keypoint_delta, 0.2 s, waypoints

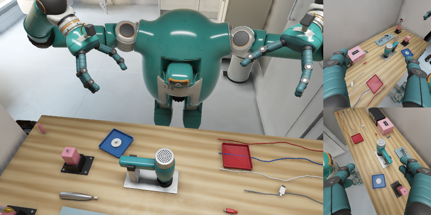R -161 384 478, 55 74 -39, -54 -4 -84, 104, tips 0 -61 146, 12 60 147, -12 60 147. L 271 335 414, -64 54 -55, -65 1 76, 126, tips 0 75 145, 12 -74 147, -12 -74 147. Base. Camera 770, -1 74 67, 100 2 0

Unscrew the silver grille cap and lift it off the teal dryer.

R549517468488509491461535531t500504500i500497500m500496500 L500500500500500500500500499 B500500500
